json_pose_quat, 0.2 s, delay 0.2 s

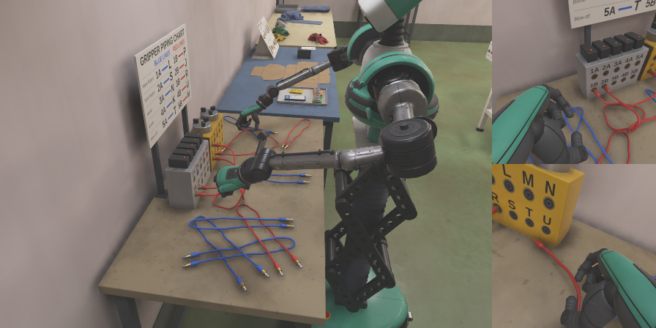R 504 -316 39, 0 35 -94, 100 5 1, 13, tips 17 27 106, 17 67 108, 6 43 74, -10 40 66, -22 39 60. L 433 322 180, -1 -50 -87, -100 3 -1, 13, tips 18 -27 106, 17 -67 108, 6 -43 74, -10 -40 66, -22 -39 59. Base. Camera 241 1202 818, 15 -84 -53, -99 -17 0
{"right": {"position": [0.504, -0.316, 0.039], "rotation": [0.123, -0.679, -0.713, -0.127], "gripper": 0.013, "thumb": [0.017, 0.027, 0.106], "index": [0.017, 0.067, 0.108], "middle": [0.006, 0.043, 0.074], "ring": [-0.010, 0.040, 0.066], "little": [-0.022, 0.039, 0.060]}, "left": {"position": [0.433, 0.322, 0.180], "rotation": [0.182, 0.672, -0.694, 0.181], "gripper": 0.013, "thumb": [0.018, -0.027, 0.106], "index": [0.017, -0.067, 0.108], "middle": [0.006, -0.043, 0.074], "ring": [-0.010, -0.040, 0.066], "little": [-0.022, -0.039, 0.059]}, "base": [0.000, 0.000, 0.000]}

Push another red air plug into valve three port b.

{"right": {"position": [0.503, -0.315, 0.091], "rotation": [0.124, -0.678, -0.713, -0.127], "gripper": 0.012, "thumb": [0.017, 0.028, 0.107], "ring": [-0.010, 0.040, 0.065], "little": [-0.021, 0.039, 0.060]}}
